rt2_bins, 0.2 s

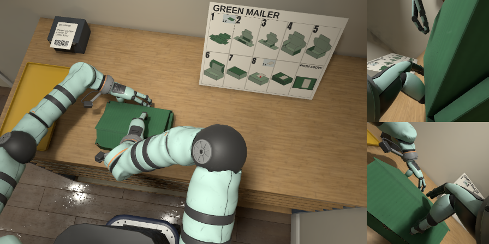R 463 -33 129, 17 0 -98, 98 -4 17, 78, tips 12 -8 104, 18 81 107, 3 85 105. L 586 17 38, -8 -35 -93, -3 94 -35, 81, tips 13 10 103, 18 -88 105, 4 -90 105. Base. Camera 214 -200 950, 34 5 -94, 14 -99 0

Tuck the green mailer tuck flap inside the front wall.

0 128 128 122 128 124 128 15 128 128 128 128 128 128 128 128 128 128 128 128 128 128 128 1 128 128 128 128 128 128 128 128 128 128 128 128
